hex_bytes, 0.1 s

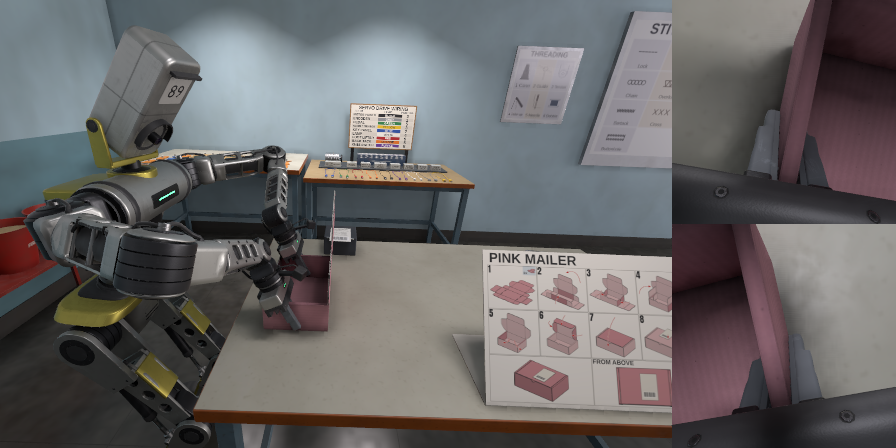R -81 518 598, 44 90 -1, -3 0 -100, 10. L -77 516 837, 46 89 -1, -2 0 -100, 10. Base. Camera 541, 1 39 92, 100 -4 0

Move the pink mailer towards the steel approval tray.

8257F079881C8097F7FEC8258017C07F17FD802FFF800800800
